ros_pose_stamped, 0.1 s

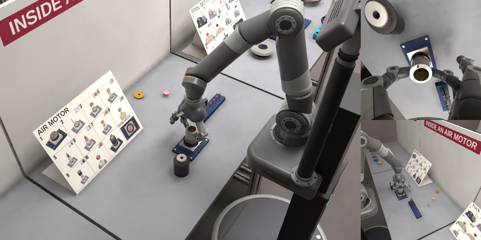R 417 134 93, 3 0 -100, 94 -34 3, 46, tips 0 -36 158, 30 95 176, 0 33 161, -30 95 176. Base. Camera -190 1100 1311, 40 -58 -71, -82 -57 1
pose: {position: {x: 0.4166, y: 0.1339, z: 0.0929}, orientation: {x: 0.820, y: 0.572, z: 0.013, w: 0.007}}
gripper: {position: 0.0458}
thumb: {thumb_x: 0.0000, thumb_y: -0.0356, thumb_z: 0.1584}
index: {index_x: 0.0303, index_y: 0.0950, index_z: 0.1759}
middle: {middle_x: 0.0000, middle_y: 0.0334, middle_z: 0.1610}
ring: {ring_x: -0.0303, ring_y: 0.0947, ring_z: 0.1759}
base: {forward: 0.0000, left: 0.0000, turn_left: 0.000}

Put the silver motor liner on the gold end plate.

pose: {position: {x: 0.4167, y: 0.1341, z: 0.0990}, orientation: {x: 0.820, y: 0.573, z: 0.014, w: 0.007}}
gripper: {position: 0.0500}
thumb: {thumb_x: 0.0000, thumb_y: -0.0386, thumb_z: 0.1583}
index: {index_x: 0.0303, index_y: 0.0947, index_z: 0.1760}
middle: {middle_x: 0.0000, middle_y: 0.0359, middle_z: 0.1620}
ring: {ring_x: -0.0303, ring_y: 0.0948, ring_z: 0.1759}
